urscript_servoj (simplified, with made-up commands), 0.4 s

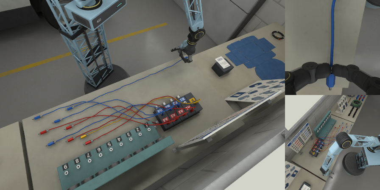R joints -6 60 21 95 -33 31 -107, 703 263 51, -1 4 -100, -89 46 3, 0, tips 0 -14 158, 30 113 166, 0 9 160, -30 114 166. Torso joints 723. Base. Camera 796 -588 907, -19 40 -89, 84 54 6
servoj([-0.1069, 1.0418, 0.3694, 1.6648, -0.5708, 0.5369, -1.8615])
rq_move(255)
set_thumb([0.000, -0.014, 0.158])
set_index([0.030, 0.113, 0.166])
set_middle([0.000, 0.009, 0.160])
set_ring([-0.030, 0.114, 0.166])
set_torso([0.723])
set_base([0.000, 0.000, 0.0000])

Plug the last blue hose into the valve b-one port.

servoj([-0.2544, 0.9369, 0.2420, 1.7086, -0.7195, 0.6207, -1.8449])
set_thumb([0.000, -0.007, 0.154])
set_index([0.030, 0.109, 0.169])
set_middle([0.000, -0.004, 0.153])
set_ring([-0.030, 0.112, 0.167])
set_base([0.000, 0.000, -0.0002])
